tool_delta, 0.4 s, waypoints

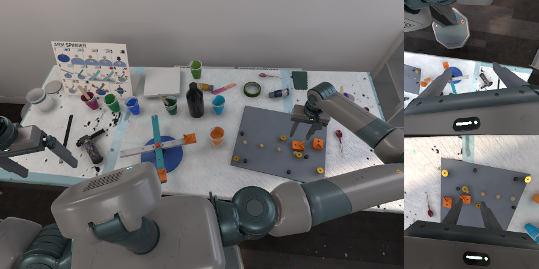R 348 930 537, -1 100 0, -96 -1 26, 54. L -471 613 277, 0 100 0, -98 0 -18, 128. Base. Camera 1098, -6 86 51, 100 7 0

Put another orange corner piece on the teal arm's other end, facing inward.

R444395549501499504500 L500500500500500500500 B500500501
